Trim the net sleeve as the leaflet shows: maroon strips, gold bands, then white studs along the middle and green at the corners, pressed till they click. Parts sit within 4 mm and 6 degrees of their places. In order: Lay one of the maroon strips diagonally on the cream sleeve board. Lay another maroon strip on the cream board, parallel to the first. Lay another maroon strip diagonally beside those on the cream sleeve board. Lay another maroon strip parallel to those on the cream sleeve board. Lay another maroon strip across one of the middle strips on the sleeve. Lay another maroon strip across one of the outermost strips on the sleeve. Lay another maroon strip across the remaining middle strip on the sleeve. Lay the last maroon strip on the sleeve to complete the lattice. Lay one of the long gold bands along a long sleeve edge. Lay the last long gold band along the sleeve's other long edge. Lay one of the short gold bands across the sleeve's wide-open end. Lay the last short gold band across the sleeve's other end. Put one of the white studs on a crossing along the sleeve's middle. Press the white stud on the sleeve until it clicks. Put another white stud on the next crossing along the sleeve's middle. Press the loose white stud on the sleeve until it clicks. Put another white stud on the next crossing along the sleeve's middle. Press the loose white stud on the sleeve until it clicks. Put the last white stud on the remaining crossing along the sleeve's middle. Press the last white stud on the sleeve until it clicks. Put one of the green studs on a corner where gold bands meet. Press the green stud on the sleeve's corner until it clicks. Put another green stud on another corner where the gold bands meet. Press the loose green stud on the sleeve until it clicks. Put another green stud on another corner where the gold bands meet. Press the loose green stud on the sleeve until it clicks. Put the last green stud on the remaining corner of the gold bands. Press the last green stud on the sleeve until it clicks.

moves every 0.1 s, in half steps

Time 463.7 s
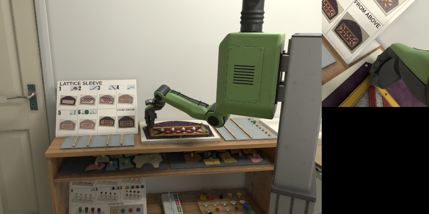C516 R484627607498600504454496589009t515535624i524556625m507560625r490541561e560596549

hold
hold
hold
hold
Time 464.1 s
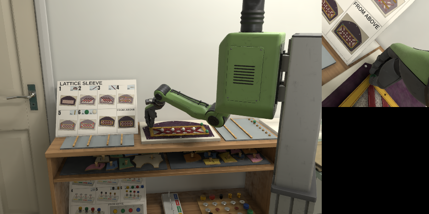C516 R484626607498600504455496589007t515535624i523556625m507559625r490541561e560595549

R500496500t500504499i500499500m500499499
R500494500t500501500i500499500m500499500
R500492500t500499500i500501500m500501500
R500490500500500500500t500496500i500503500m500503500
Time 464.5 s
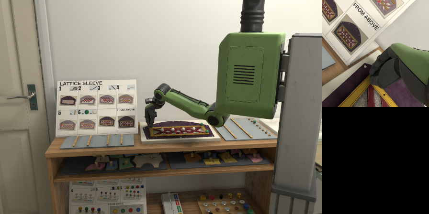C516 R484625607498600504455496589006t515536624i523555625m507558625r490541561e560595549

R501486504500502500500t500494500i500506500m500506500r500500501
R501484510501504501500t500493500i500509500m500507500r500500503
R503478524503508503500r500500504
R508474539503512503500i500505500
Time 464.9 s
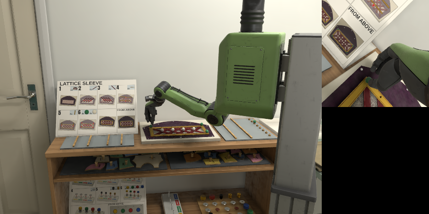C516 R484621609497600505457494590021t515529624i523564625m507565625r490541564e559594551

R526486557501522501500r500500502
R546504566499528499500t500499500
R547510562497526497500i500501500
R538506546497520497500
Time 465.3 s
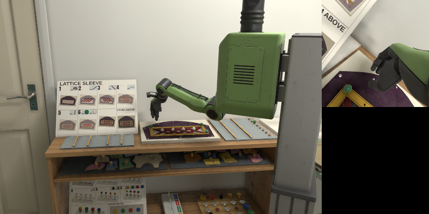C516 R491621621498600504473495596023t515528624i523566625m507566625r490541566e560590557

R521502524499512499500i500501500
hold
R503498500
hold
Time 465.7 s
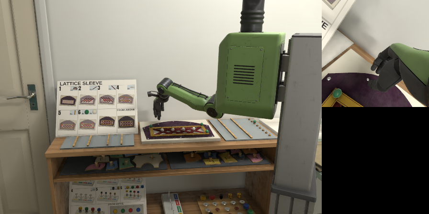C516 R493621624499600504478496598024t515528624i523567625m507566625r490541566e561588559

hold
hold
B500500498
B500500490
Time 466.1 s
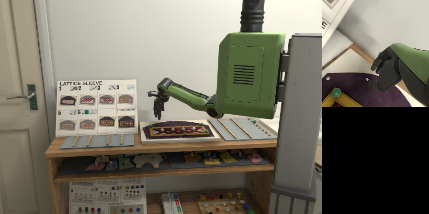C516 R494621625499600504479496598024t515528624i523567625m507566625r490541566e561588559

B500500477
R501500501 B500500464
R504500502 B500500454
B500500444
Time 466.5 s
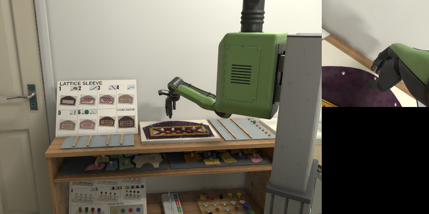C516 R513621633500600504489496599024t515528624i523567625m507566625r490541566e571588559

B500500436
B500500429
B500500424
R503500500500500500500 B500500420
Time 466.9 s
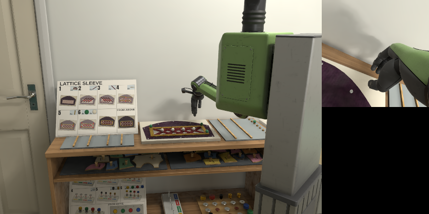C516 R551621641501600504510496599024t515528624i523567625m507566625r490541566e591588558

B500500419
B500500419
B500500421
B500500425
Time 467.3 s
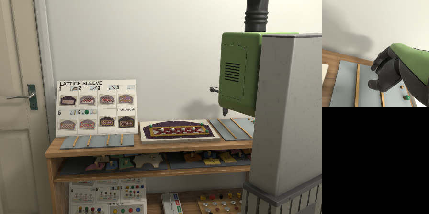C516 R594621642502600504533496594024t515528624i523567625m507566625r490541566e614588551

B500500432
B500500440
R497498500 B500500448
B500500459
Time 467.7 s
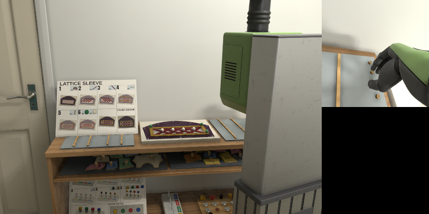C516 R625621636502600503549496587024t515528624i523567625m507566625r490541566e630588542

B500500470
B500500482
R497500500
hold
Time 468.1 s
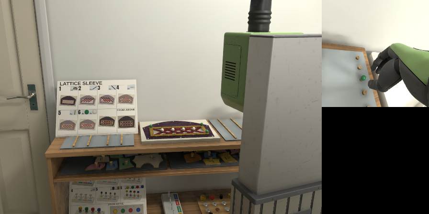C516 R633621633502600503552496585024t515528624i523567625m507566625r490541566e635588539

hold
hold
hold
R496508504500496500500
R491518511500492500500
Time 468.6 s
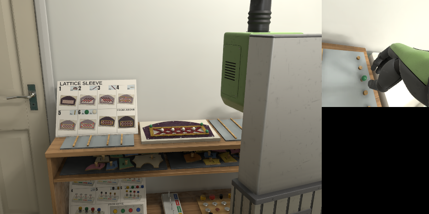C516 R632621633502600503552496586024t515528624i523567625m507566625r490541566e635588539

R489524512500492500500
R494524508501494501500
R497526503501496501500
R499530499500496500500
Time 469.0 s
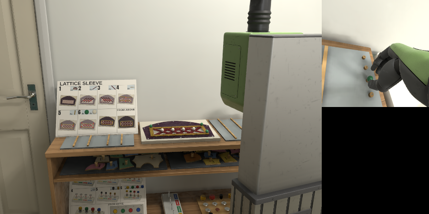C516 R631627635502600504548496588024t515528624i523567625m507566625r490541566e633589539

R500524500500496500500
R500516500
R500508500
R500506500
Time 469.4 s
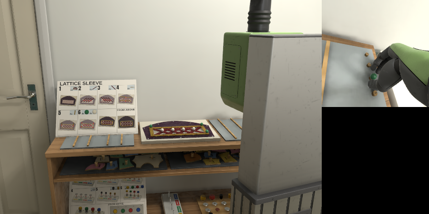C516 R631631635502600504546496589024t515528624i523567625m507566625r490541566e632590538

hold
hold
Rt500504500i500498500m500497500
Rm500496500
Rt500504500i500497500m500496500
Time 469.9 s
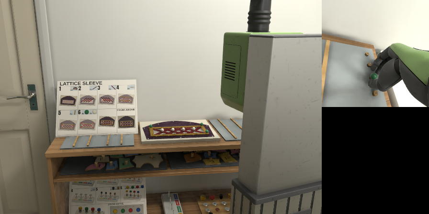C516 R631631635502600504546496589019t515530624i523565625m507564625r490541566e632590538

Rt500504500m500496500
Ri500497500m500496500
Rt500503500m500496500
Ri500497501m500495500
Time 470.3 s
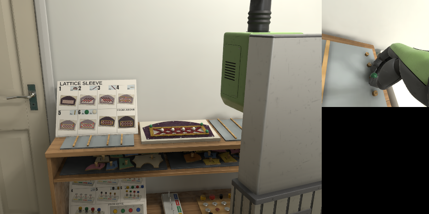C516 R631631635502600504546496589013t515533624i523562625m507560625r490541566e632590538

Rt500499500i500497501m500501500
Ri500496501
Ri500494500
Ri500494500
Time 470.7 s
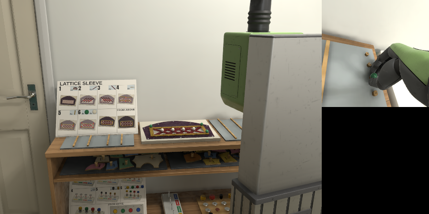C516 R631631635502600504546496589012t515532624i524558626m507560625r490541566e632590538

R499500499i500493499
Rt500505499i500498499m499498500
Rt500506498m499498499r500500498
Rt500506499i499498499m500497499r500500497
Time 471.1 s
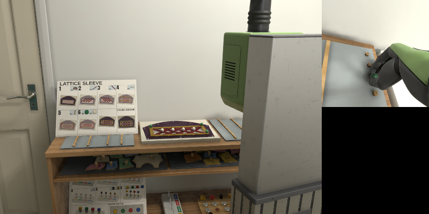C516 R631631635502600504546496589009t515533624i524556626m506560625r490541565e632590538

Rt500504499
Ri499496499r500500497
hold
Rr500501498
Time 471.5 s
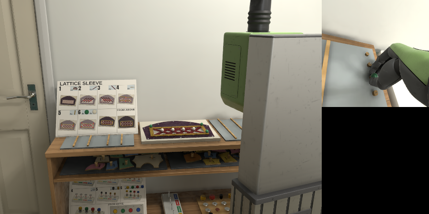C516 R631631635502600504546496589009t515534624i524555626m507559625r490541561e632590538

hold
hold
R501500499
hold
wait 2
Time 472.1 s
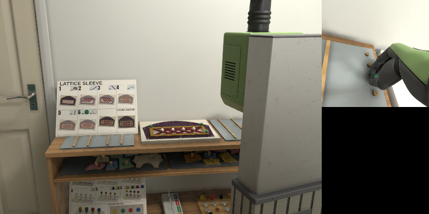C516 R631631635502600504546496589009t515534624i524555626m507559625r490542560e633590538

R500496500
R500492500
R500484500
R500478500501500499500
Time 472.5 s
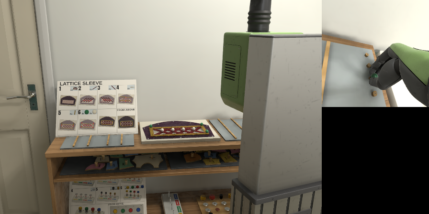C516 R631630635502600504546496589009t515533624i524555626m507559625r490542560e633590538

R495468497
R488464492
R477472483500496500500
R465486472501490499500
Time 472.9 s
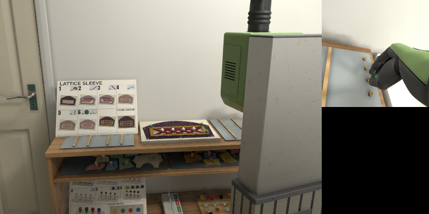C516 R629623633503600505546494589009t515533624i524555626m507559625r490542560e633590538

R450498453499486499500
R441500440499482499500
R439500431499482501500
R441500427499484501500t502504499
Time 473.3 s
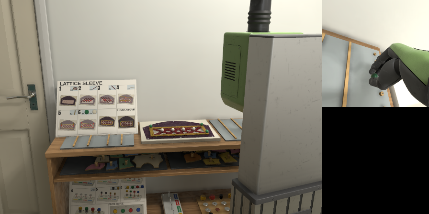C516 R618623622503600505535494594009t515533624i524555626m507559625r490542560e633596529

R444496424499484501500
R448494426499484501500
R461494438499488501500
R472496453499492501500
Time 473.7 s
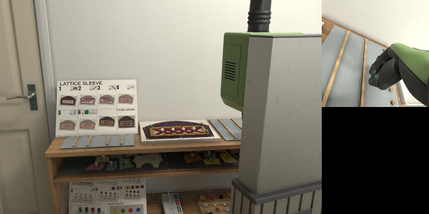C516 R608621607502600505525495597009t516533624i524555626m507559625r490542560e633601518

R483498475499494501500
hold
hold
hold
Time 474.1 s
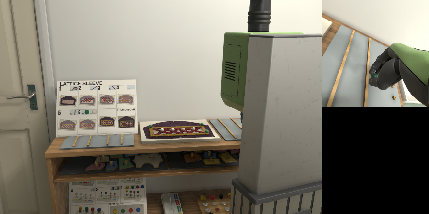C516 R606621603501600505522495597009t516533624i524555626m507559625r490542560e632602516

hold
hold
B500500502
B500500510
B500500521
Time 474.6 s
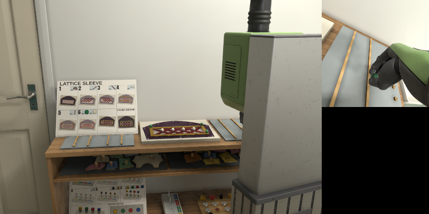C516 R604621604501600504521495598009t516533624i524555626m507559625r490542560e632602517

R499500501 B500500533
Rt500504499i499498499 B500500544
R497500500 B500500554
B500500562
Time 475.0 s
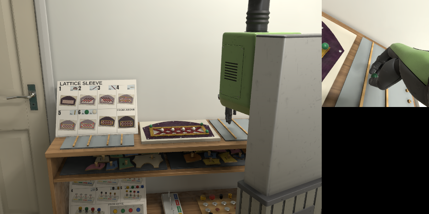C516 R584621607500600504507496600009t515533624i524556626m507559625r490542560e624602523

B500500569
R499500501 B500500575
B500500579
B500500581
